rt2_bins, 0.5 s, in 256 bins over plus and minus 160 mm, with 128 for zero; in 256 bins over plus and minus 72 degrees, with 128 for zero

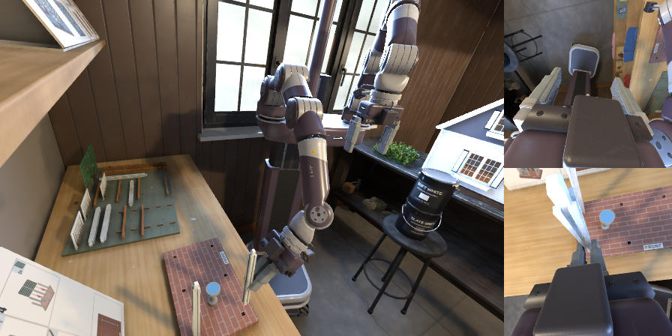R 607 -316 960, 23 -65 -72, -94 -35 2, 13. L 415 1 1243, 0 0 -100, 0 -100 0, 94. Base. Camera 949 -423 1448, -87 17 -46, 14 98 11

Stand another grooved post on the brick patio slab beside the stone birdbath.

0 132 130 125 128 127 127 254 128 128 128 128 128 128 0 128 128 128
